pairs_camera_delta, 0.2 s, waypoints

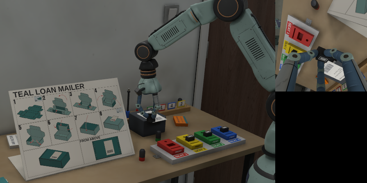R 52 88 1625, 7 96 25, -53 -18 83, 18, tips 0 -16 145, 15 8 146, -16 8 146. Base. Camera 702, 5 -95 -30

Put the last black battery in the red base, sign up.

position x=+11 y=+5 z=-10 rotation rx=+1.8 ry=+14.3 rz=+3.2 grip=-15 thumb thumb_x=+0 thumb_y=+10 thumb_z=-5 index index_x=-17 index_y=-7 index_z=-10 middle middle_x=+15 middle_y=-6 middle_z=-8 | base forward=+0 left=+0 turn_left=+0.0
